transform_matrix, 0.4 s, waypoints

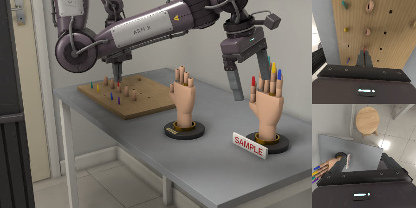R 449 -365 1025, 23 -8 -97, -85 -51 -16, 110. L 320 456 828, 0 0 -100, 97 24 0, 3. Base. Camera -64 -1261 1346, 28 90 -34, 95 -31 -2
right matrix: 0.480 -0.846 0.231 0.449 -0.857 -0.509 -0.081 -0.365 0.186 -0.159 -0.970 1.025; gripper: 0.110
left matrix: -0.245 0.970 -0.004 0.320 0.970 0.245 -0.001 0.456 0.000 -0.004 -1.000 0.828; gripper: 0.003
base: 0.000 0.000 0.000

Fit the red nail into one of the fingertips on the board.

left matrix: -0.245 0.970 -0.004 0.320 0.970 0.245 -0.001 0.457 0.000 -0.004 -1.000 0.822; gripper: 0.000
